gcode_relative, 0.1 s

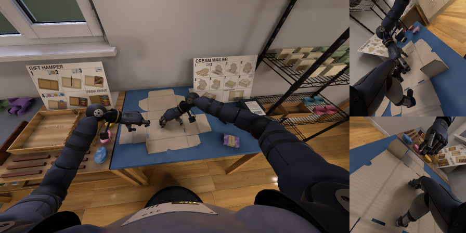R 520 -23 14, 3 3 -100, -3 100 2, 96, tips 14 -12 122, 21 106 124, 4 107 124, -13 107 122, -28 104 102. L 471 144 77, 11 -16 -98, -16 97 -17, 30, tips 16 -16 107, 16 -78 108, 6 -44 74, -10 -40 66, -22 -39 60. Base. Head -5 52. Camera 120 -7 609, 62 -5 -79, -9 -100 0

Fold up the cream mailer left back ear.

T1 G91 G1 X0.0 Y0.0 Z0.0 A0.0 B0.0 C0.0 S88.6
T2 G91 G1 X23.6 Y5.4 Z-7.1 A0.4 B-1.4 C1.5 S30.1
